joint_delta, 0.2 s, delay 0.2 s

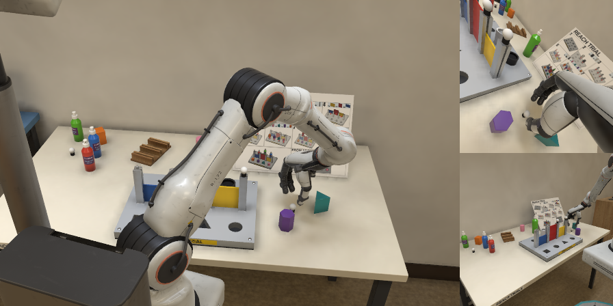R joints 31 39 93 35 57 -124, 644 -195 836, 0 1 -100, 73 68 0, 46, tips 21 33 176, 34 100 178, 9 100 178, -14 57 94, -30 56 84. Torso joints 505. Base. Camera -490 -313 1736, 80 24 -56, 30 -95 2

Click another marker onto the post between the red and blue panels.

R500514504522480481500t500499500i500500499m500500500r500500500l500500500 B500500500
